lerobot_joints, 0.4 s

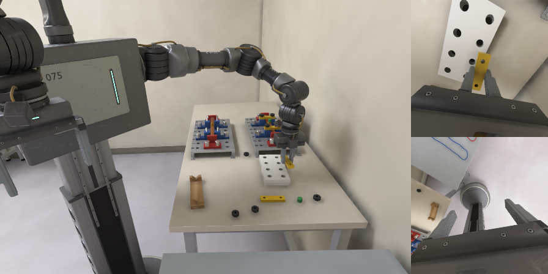R joints 118 27 -82 138 -84 33 -155, 352 -159 389, 0 0 -100, 0 -100 0, 110. L joints 79 74 -106 83 -64 0 60, 412 611 75, 0 1 -100, 64 77 1, 23. Torso joints 860. Camera 801 -205 611, -66 61 -43, 70 71 -6
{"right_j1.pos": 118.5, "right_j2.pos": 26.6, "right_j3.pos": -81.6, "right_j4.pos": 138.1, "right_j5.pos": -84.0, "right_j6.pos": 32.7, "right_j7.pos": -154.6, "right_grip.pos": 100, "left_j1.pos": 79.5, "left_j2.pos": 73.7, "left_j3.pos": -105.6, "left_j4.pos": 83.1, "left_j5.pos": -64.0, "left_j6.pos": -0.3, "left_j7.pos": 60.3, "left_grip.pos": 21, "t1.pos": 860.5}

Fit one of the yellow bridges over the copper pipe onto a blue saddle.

{"right_j1.pos": 118.6, "right_j2.pos": 26.6, "right_j3.pos": -81.5, "right_j4.pos": 138.3, "right_j5.pos": -84.0, "right_j6.pos": 32.8, "right_j7.pos": -154.5, "right_grip.pos": 100, "left_j1.pos": 77.5, "left_j2.pos": 93.6, "left_j3.pos": -102.5, "left_j4.pos": 100.9, "left_j5.pos": -65.5, "left_j6.pos": -4.1, "left_j7.pos": 76.1, "left_grip.pos": 0, "t1.pos": 860.4}
